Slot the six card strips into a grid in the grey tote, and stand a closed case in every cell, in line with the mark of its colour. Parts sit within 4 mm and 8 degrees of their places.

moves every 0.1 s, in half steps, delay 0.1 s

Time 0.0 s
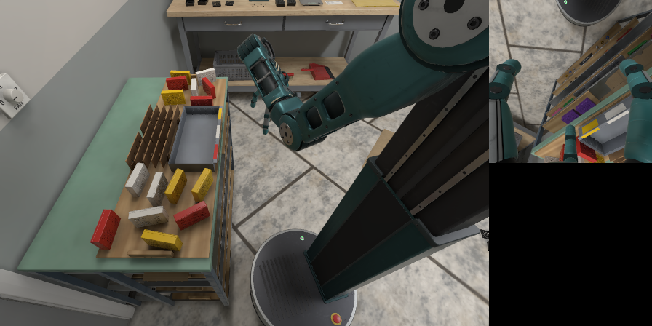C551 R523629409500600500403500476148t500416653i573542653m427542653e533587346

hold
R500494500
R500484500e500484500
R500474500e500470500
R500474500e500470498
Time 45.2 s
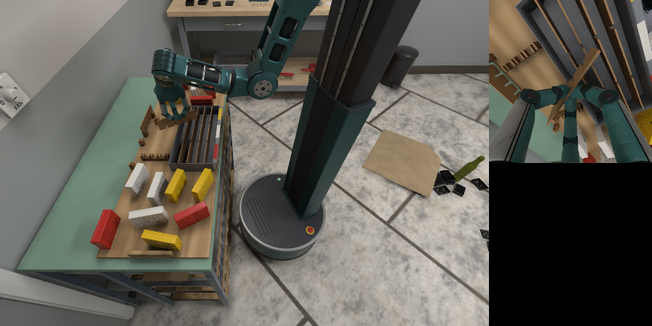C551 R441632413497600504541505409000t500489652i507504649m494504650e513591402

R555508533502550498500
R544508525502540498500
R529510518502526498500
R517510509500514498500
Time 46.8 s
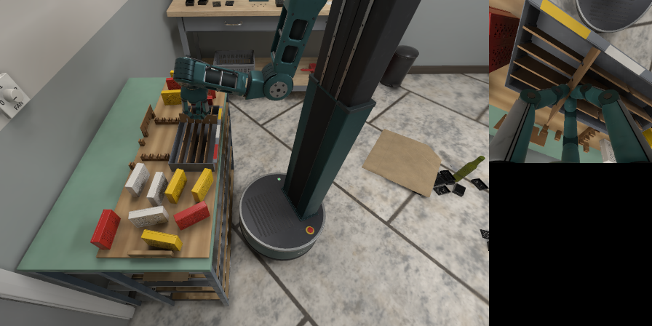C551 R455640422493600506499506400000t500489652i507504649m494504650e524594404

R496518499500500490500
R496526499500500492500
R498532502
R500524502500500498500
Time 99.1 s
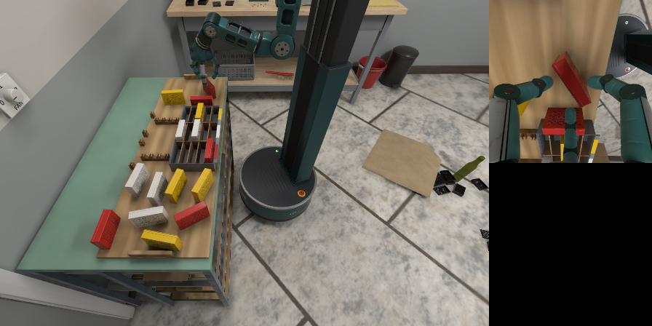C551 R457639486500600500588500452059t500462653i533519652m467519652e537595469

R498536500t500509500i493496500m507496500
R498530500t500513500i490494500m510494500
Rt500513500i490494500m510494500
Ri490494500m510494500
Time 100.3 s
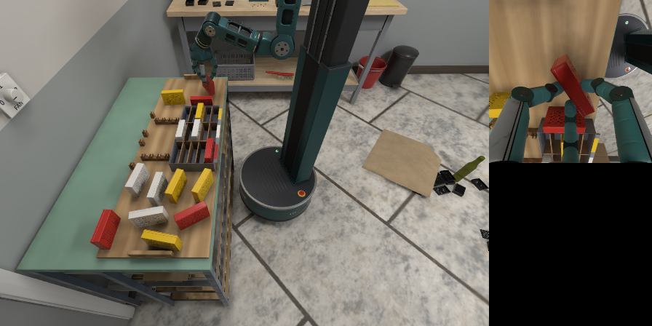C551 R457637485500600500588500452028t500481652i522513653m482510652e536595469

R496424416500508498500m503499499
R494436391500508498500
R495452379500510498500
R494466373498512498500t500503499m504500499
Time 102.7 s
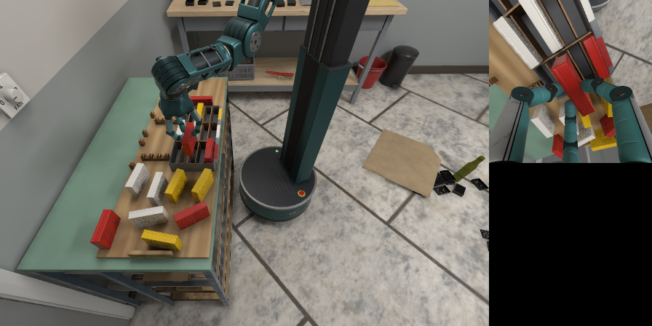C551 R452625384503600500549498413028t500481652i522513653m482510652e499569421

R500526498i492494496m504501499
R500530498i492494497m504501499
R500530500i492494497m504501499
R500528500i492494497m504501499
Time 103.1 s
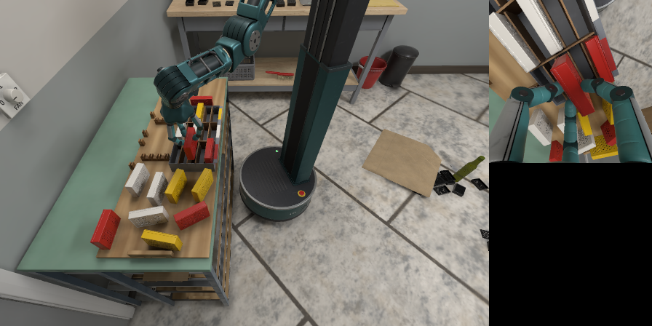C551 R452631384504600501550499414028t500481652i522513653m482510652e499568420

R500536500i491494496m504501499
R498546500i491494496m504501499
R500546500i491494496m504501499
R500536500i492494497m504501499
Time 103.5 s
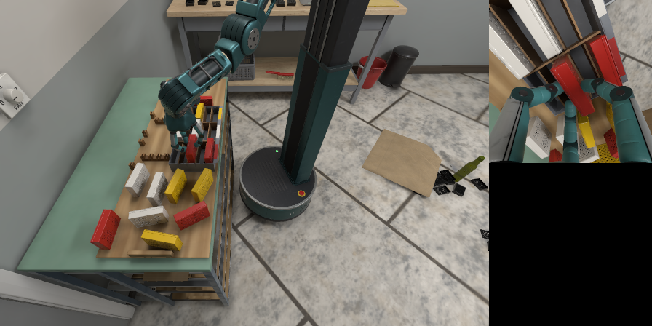C551 R452640384504600501550499414028t500481652i522513653m482510652e498566419

R500520500i492494497m504501499
Ri492494497m504501499
Ri491494496m504501499
Ri491494496m504501499
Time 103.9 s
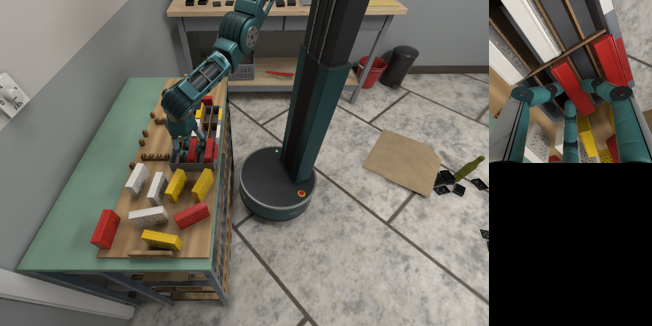C551 R452644384504600501550499414028t500481652i522513653m482510652e497564417

Rt500502499i494495497m503501499
Rt500501500i498498500m501500500
R498498500t500499500i501500500m499500500
Ri501501500m499501500
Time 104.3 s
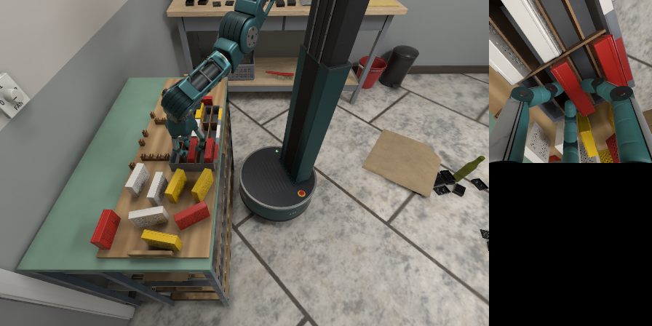C551 R452644384504600501550499414029t500480653i523513653m482511652e497564417

Rt500498500i501501500m498501500
R498488500t500497500i502501500m497502500
R498476502t500492500i504503499m495503500
R495472513500502500500t500487500i508505499m490506500
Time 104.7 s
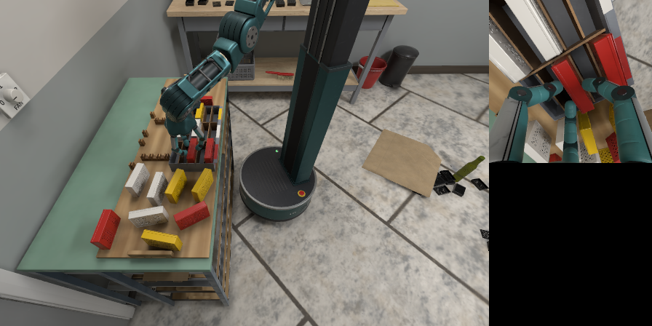C551 R451642384504600501550499414034t500478653i525514653m480512652e497565418

R490474531500504500500t500486500i509505499m489506500
R478482559500508500500i506503500
R469492588500512502500i502501500
R462498605500514502500
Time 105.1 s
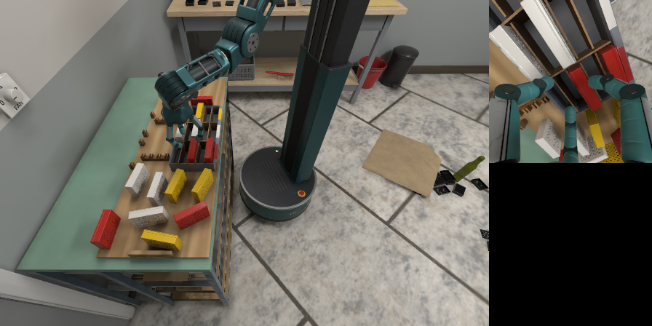C551 R448637393503600500546499411058t500463653i533519652m469518652e498571424

R459500608500516500500
R459500608502516500500
R459500608502516502500
R459500610502518502500
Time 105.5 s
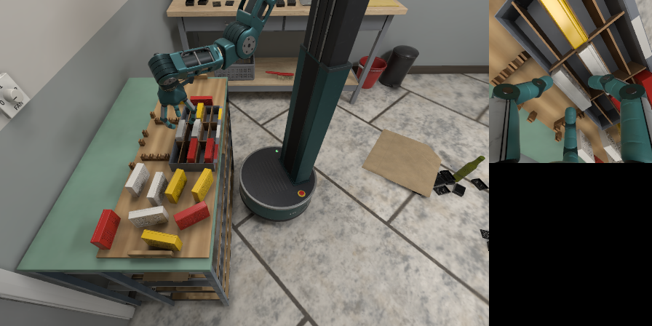C551 R440637416503600500536499407059t500462653i533519652m468518652e497578437

R459502610502518502500
R459504610502518502500
R459502610500518502500
R457502610500518502500
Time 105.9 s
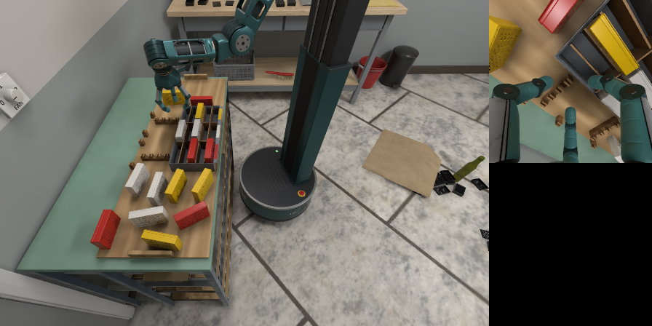C551 R431637439501600500523499403059t500462653i533519652m468518652e495580448

R459504606502516502500
R463504595502514502500
R470506580502512500500
R479508557502508500500
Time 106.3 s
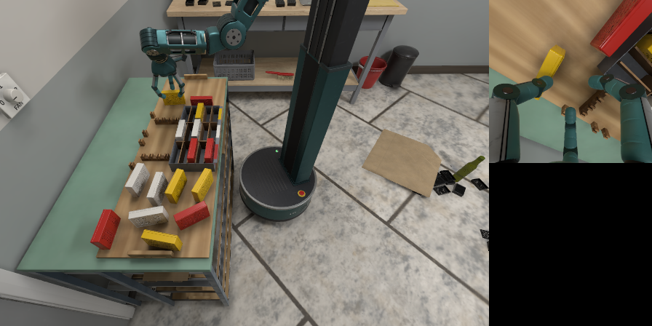C551 R423638461500600499512499401059t500462653i533519652m468518652e490579457

R485508536502506502500
R493504517
R499502506
R500500500
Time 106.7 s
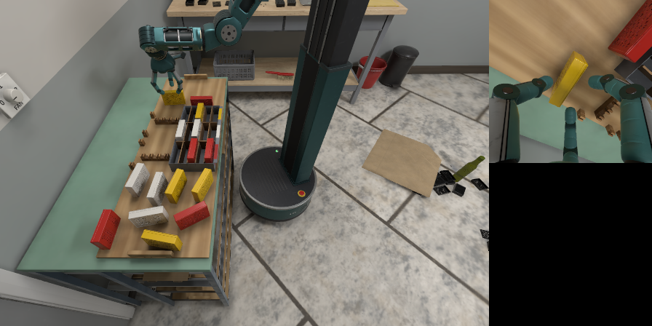C551 R420639468500600500508500400059t500462653i533519652m468518652e487578461

hold
R500502500t500503500i498499500m502499500
R500520500t500509500i493496500m506496500
R502534500t500512500i490494500m510494500
R502526500t500512500i490494500m510494500
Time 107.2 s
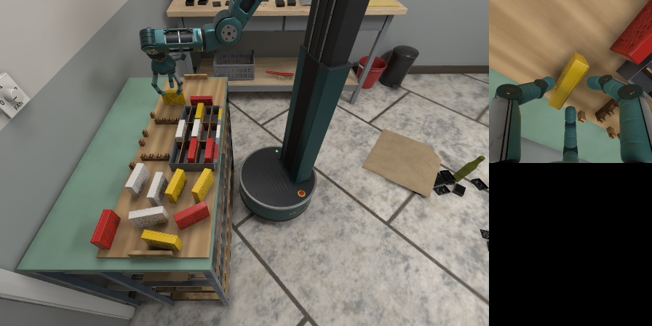C551 R420642468500600500508500400050t500468653i530517653m471517652e487578461

Rt500512500i489494500m510494500
Rt500505500i494497500m505497500
Rt500500499i495497499m499501500
Rt500505498i497498498m503498499
Rt500509497i493496497m507496497
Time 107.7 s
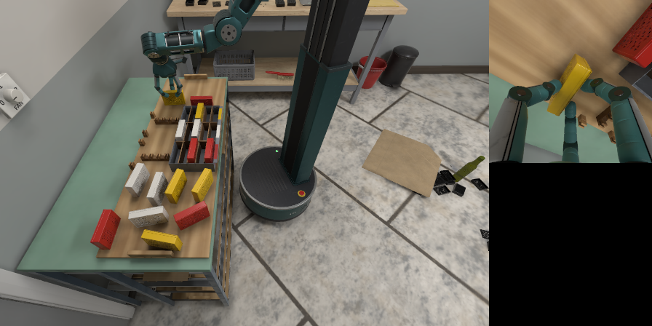C551 R420644468500600500508500400033t500475654i521512653m479512653e486577461

R500490500
R502474498500498500500
R507452495500494500500i495497498
R518438489500486498500m505497498
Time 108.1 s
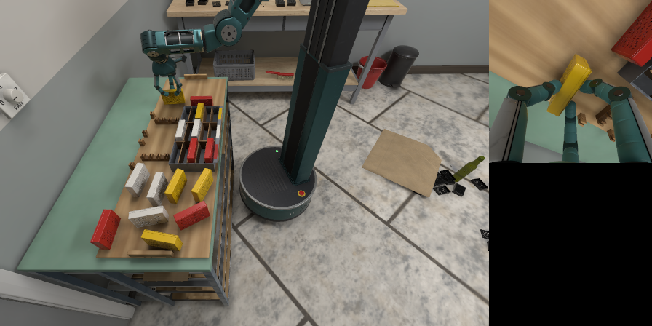C551 R420642468500600500509500400030t500476653i520511653m480512652e487578461

R540430473500470498500
R563432459502454500500
R576446454502446500500i494497497
R580462452502442500500
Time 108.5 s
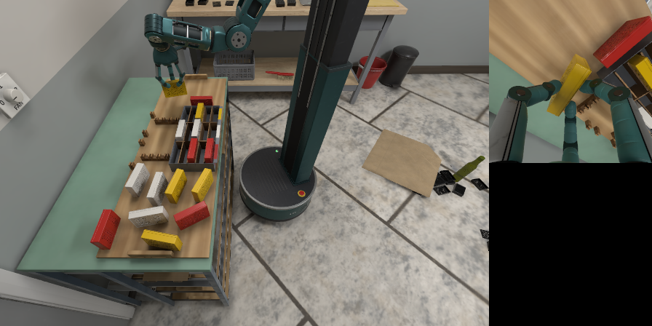C551 R428628463499600501529501404030t500476653i520511653m480512652e496584460

R578476452500442500500
R574484453500442498500
R572492455500440498500
R569498456500440500500
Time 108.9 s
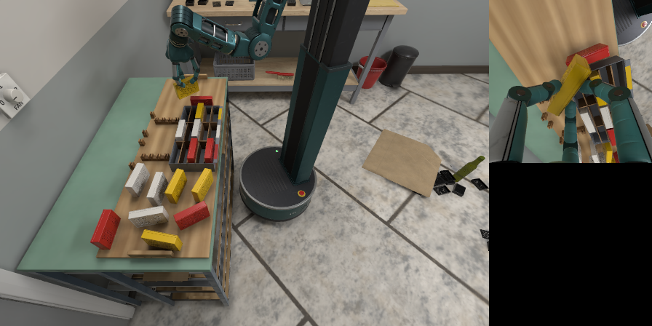C551 R445622453499600501566502425030t500476653i519511652m480511652e513591460

R569502456500442500500
R567506458500444500500
R565514459500444500500
R560520461500444500500
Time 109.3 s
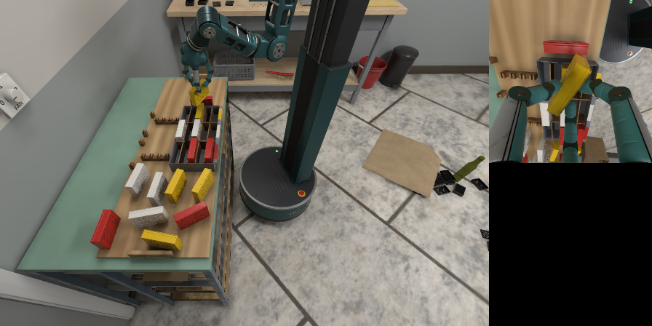C551 R459622443498600502591503460030t500476653i519511652m480511652e528594464

R551526467498454500500
R539530477498464500500
R523530486498478500500
R512526492498490500500
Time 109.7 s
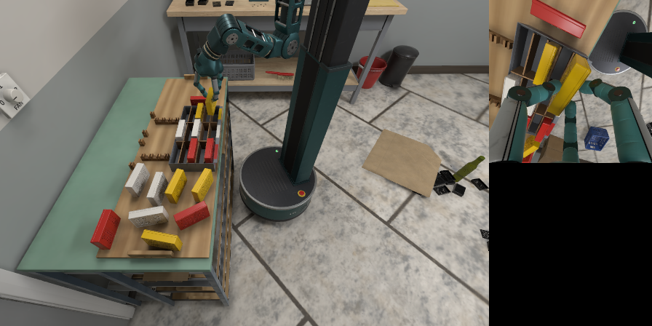C551 R470627436497600501600503494030t500476653i519511652m480511652e539595470

R505514497498496500500
hold
hold
hold
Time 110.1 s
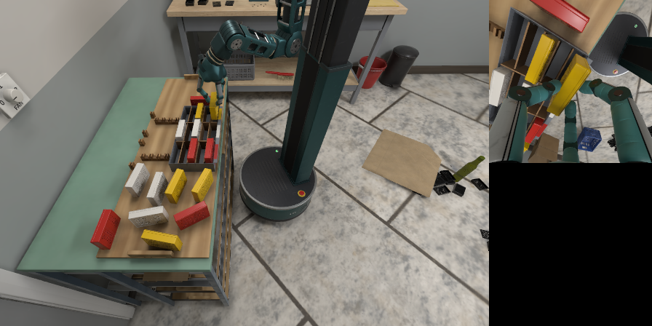C551 R472630435497600500600503499030t500476653i519511652m480511652e541594472

R498502502498502502500
R496504501497502504500
R498512500
R500524500
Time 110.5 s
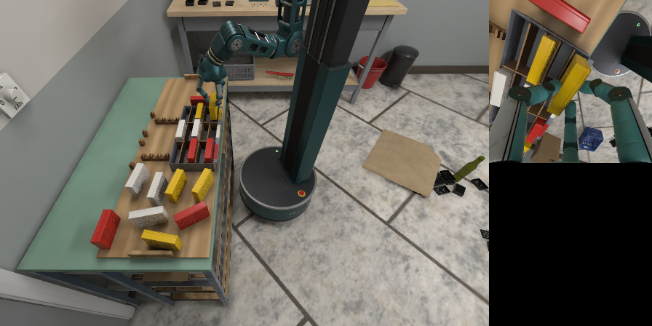C551 R471631435495600499600505498030t500476653i519511652m480511652e542594473

R500538500i496497499m505496498
R500548500
R500546500
R500536500
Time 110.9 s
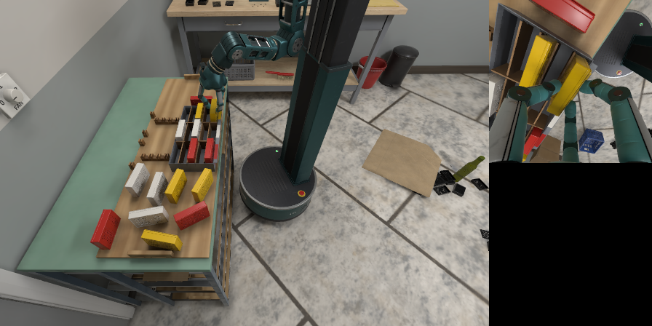C551 R471640435496600499600504498030t500476653i519511652m480511652e544594474

R500520500
R500508500
hold
hold
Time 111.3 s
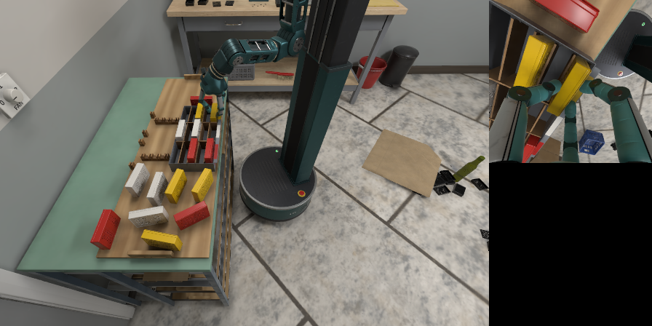C551 R471643435495600499600505498030t500476653i519511652m480511652e544594474

R500498500t500506498i496498499m504497499
R502498500t500502499i499499499m501499499
R502498500t500499500i501500500m499500500
R502496500t500499500i501501500m499501500
R500488500t500499500i502501500m498501500
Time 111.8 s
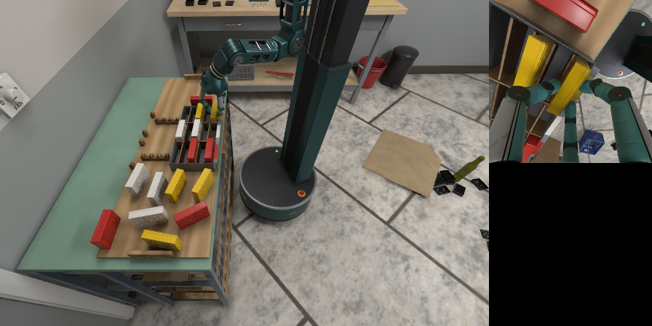C551 R471643435495600499600505498032t500474654i520512652m480512652e545594474

R500478500t500498500i503502500m497501500
R493470507500506500500t500494499i505503500m494503500
R486470518500512500500t500490499i509505500m490506500
R469480537500526498500t500488499i512507500m488507500
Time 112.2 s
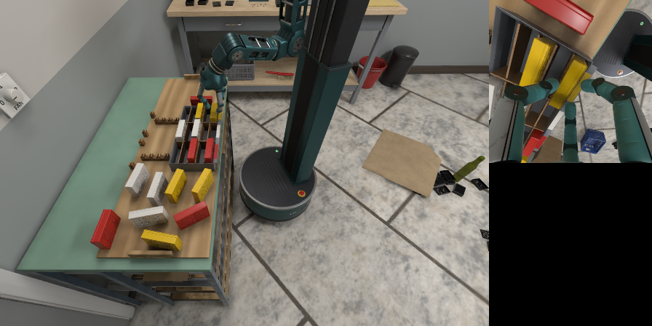C551 R471638436495600499600505495041t500470653i524514653m476514652e544594474

R453492554501540496500m491505500
R442500566501548496500
R439504572501550496500t500499500i502501500
R444506567501544496500
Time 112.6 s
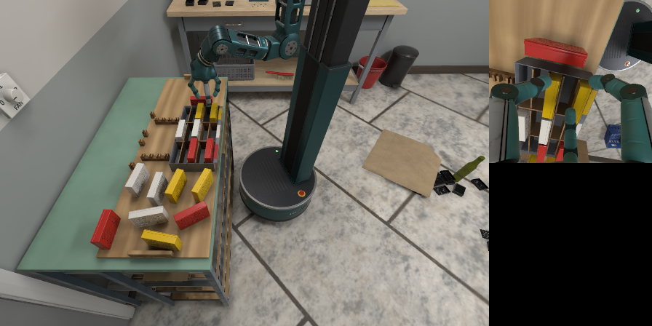C551 R461637448498600499594502466063t500460653i534520653m466520652e538595470

R453508556501538496500
R465512542502528498500
R479512526502518500500
R490508512
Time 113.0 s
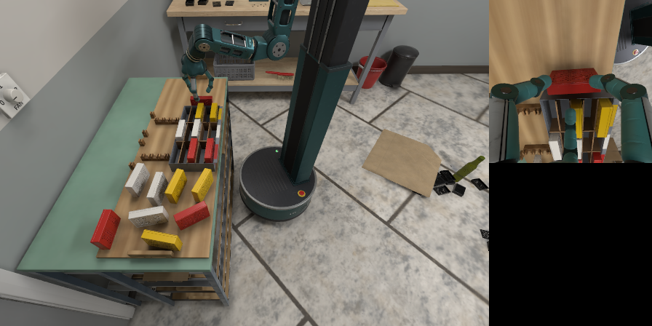C551 R452639459500600500583500444063t500460653i534520653m465520652e529594467

hold
hold
R500500500500500500500
R500502500t500503500i497499500m502499500
R500518500t500509500i493496500m507496500
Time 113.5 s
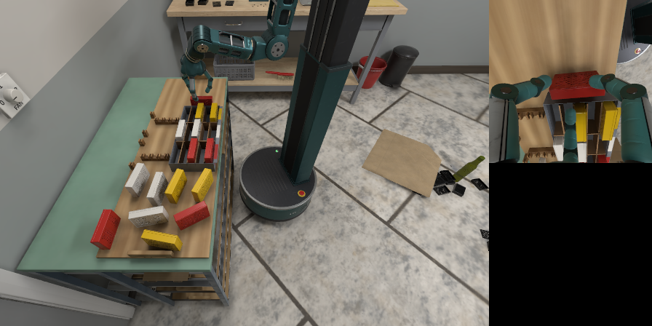C551 R451640460500600500582500442063t500460653i534520653m465520652e528594467

R500534500t500513500i489494500m510494500
R502528500t500513500i489494500m510494500
Rt500513500i489494500m510494500
Rt500506500i491495500m510494500
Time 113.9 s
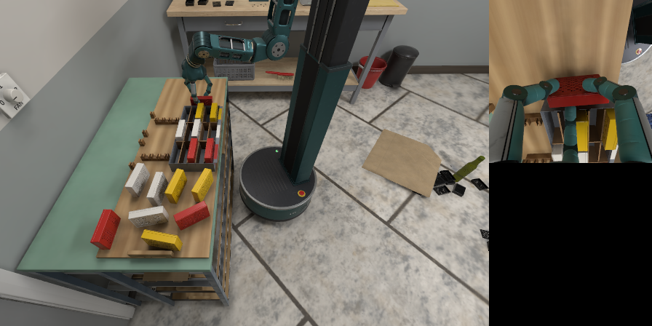C551 R451644460500600500582500442039t500474653i524514653m475514652e529594467

Rt500506500i495497500m505497500
Rt500503499i498499499m503499499
Rt500506497i494497496m507496496
hold
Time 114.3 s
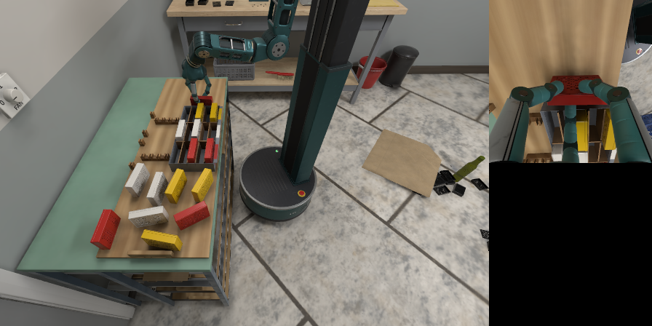C551 R451644460500600500582500442030t500479653i520511653m478513654e529594467

Rt500505498i494497497m509495496
R500490500i496498499m508495497
R500480500
R498464500
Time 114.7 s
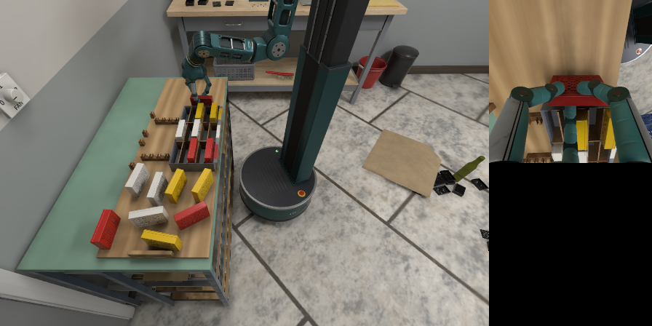C551 R451643460500600500582500442027t500481652i517510651m478513653e529594467

R500450500
R500434500
R500426500
R498434500i496499499m509494497
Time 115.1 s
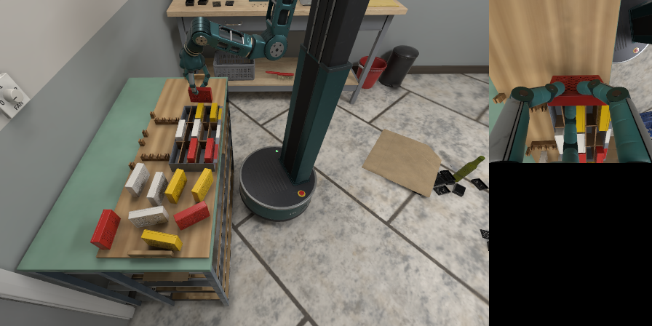C551 R451631460499600500582500442027t500481652i517510652m477513653e527594466

R500450500i496500499m509494497
R500472500i496500499m509494497
Ri496500499m509494496
Ri496500499m509494496
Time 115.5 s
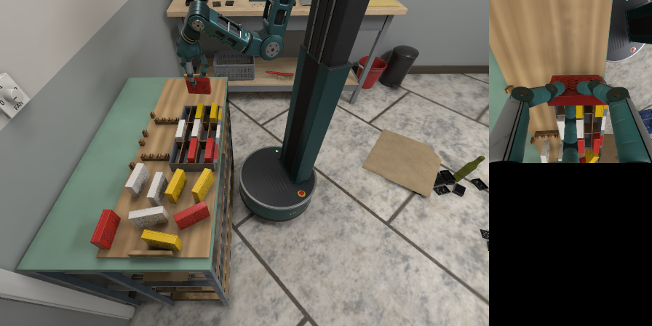C551 R451623460500600500582500442027t500481652i517510652m478513653e523593465

R500500500i496500499m509494496
Ri496500499m509494496 B499500501
Ri496500499m509494496 B495500507
Ri496501499m509494496 B487500519
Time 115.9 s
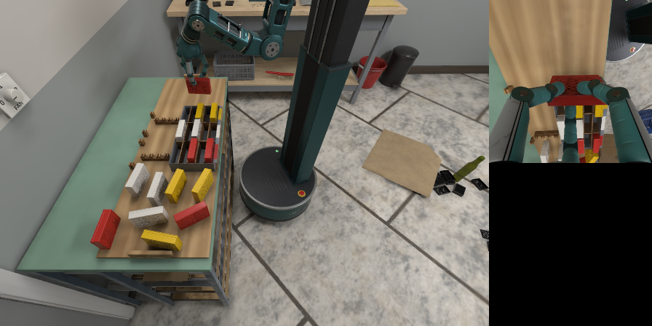C551 R451623460500600500582500442027t500481652i518510652m478513653e523593465

Ri496501499m509494496 B477499533
R506496499i496501499m509494496 B468499546
Ri496501499m509494496 B460498556
Ri496501499m509494496 B454497566
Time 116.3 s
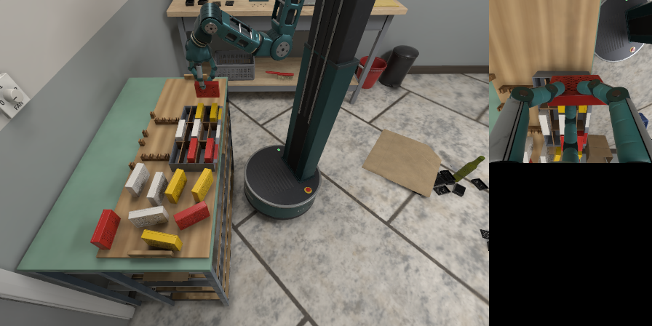C551 R463623452500600500587500451027t500481652i518510652m478513653e532593465

R504500501i496501499m509494496 B449497572
Ri496501499m509494496 B446496575
Ri496501499m509494496 B446496576
Ri496501499m509494496 B447496574
